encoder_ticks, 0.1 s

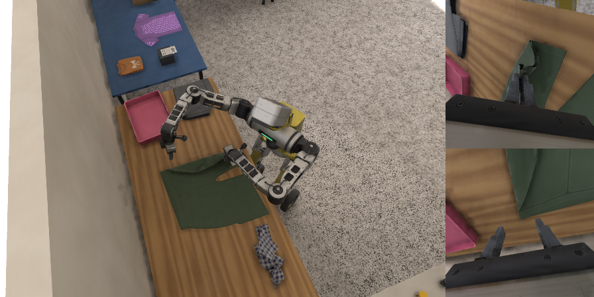R joints 121 56 -111 83 -82 91 -130, 508 -374 974, 15 -8 -99, 45 89 0, 61. L joints 93 7 -91 108 -78 55 -103, 268 -156 887, -23 -52 -82, 27 77 -57, 5. Torso joints 296. Base. Camera 881 480 2393, -35 -39 -85, -68 74 -5
3428,2684,781,2987,1121,3086,573,61,3105,2131,1015,3273,1157,2672,880,5,296,0,0,2048

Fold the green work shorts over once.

3381,2657,779,2940,1113,3045,549,61,3105,2131,1015,3273,1157,2672,879,4,296,0,0,2048
